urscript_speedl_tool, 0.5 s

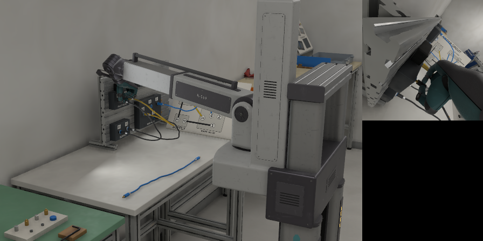R -253 584 2377, -4 100 2, 51 0 86, 0, tips 18 38 104, 20 57 104, 7 33 70, -8 29 64, -17 31 57. Base. Camera 809, 0 27 96, 100 0 0

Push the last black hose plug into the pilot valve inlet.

speedl(in_tool([0.005, -0.001, -0.003, 0.00, -0.07, 0.02]), a=5)
rq_move(254)
set_thumb([0.000, 0.000, 0.000])
set_index([0.000, 0.000, 0.000])
set_middle([0.000, 0.000, 0.000])
set_ring([0.000, 0.000, 0.000])
set_little([0.000, 0.000, 0.000])
set_base([0.000, 0.000, 0.000])
